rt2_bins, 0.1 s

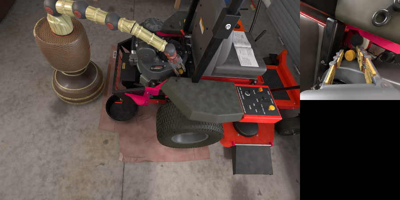R 987 -274 660, 53 5 -85, -77 -39 -50, 47. Camera 612 -1182 1727, 10 51 -86, 99 -1 11

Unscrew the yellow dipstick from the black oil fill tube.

0 128 128 128 126 128 130 201
